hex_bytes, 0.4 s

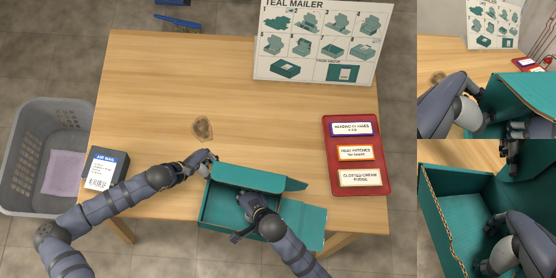R 109 1367 335, 0 100 1, -38 -1 92, 55, tips 15 12 124, 24 81 125, 6 81 125, -10 40 66, -22 39 59. L 30 1263 435, 74 64 -19, -22 -4 -97, 1, tips 15 -29 123, 23 -44 124, 6 -46 123, -10 -40 60, -21 -40 54. Base. Camera 2124, -1 92 39, 100 1 0

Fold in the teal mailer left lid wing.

8008008008008008009588008008008008008008008008008008008008008008007FA7F07FF800800800FFF8027E07E87FC8028027F98207FF8027F57D77F77F37E3800800800
